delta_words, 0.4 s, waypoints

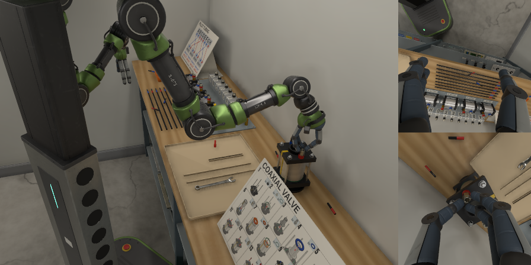R 385 707 981, -2 100 0, -93 -2 36, 6, tips 0 -10 146, 12 20 150, -12 8 147. L -361 657 1492, 0 100 0, -44 0 90, 126, tips 0 75 145, 12 -74 147, -12 -74 147. Base. Camera 1780, 0 55 83, 100 -1 0

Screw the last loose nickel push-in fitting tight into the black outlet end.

R left 1 down 6 near 4 cw 43 tipright 1 close 6t500502500i500484494m500500500 L right 1 away 1 B500500500
